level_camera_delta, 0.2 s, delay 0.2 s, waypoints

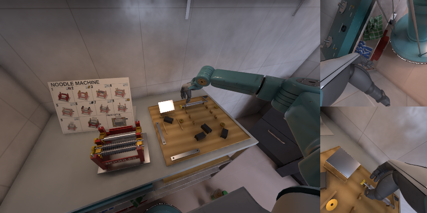R 158 427 518, 1 100 -5, -27 6 96, 34, tips 15 22 124, 21 71 125, 4 71 125. L -307 750 -227, -14 89 -44, 6 -43 -90, 96, tips 15 12 123, 21 -106 124, 4 -106 125. Base. Head -17 43. Camera 1359, 0 69 73, 100 0 0

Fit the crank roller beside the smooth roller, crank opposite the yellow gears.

R542513531503499501501t500499500i500499500m500500500 L500500500501501499500t500500500 B500500500 E503499
